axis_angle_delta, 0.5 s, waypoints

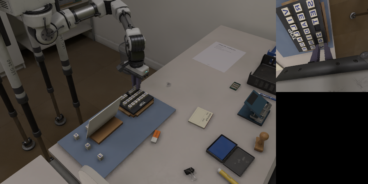R 664 141 814, 0 0 -100, -100 10 0, 15. Camera 1153 -535 1494, -44 62 -65, 81 58 1

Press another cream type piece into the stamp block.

position: 0.0 0.0 -1.1; gripper: 0.0
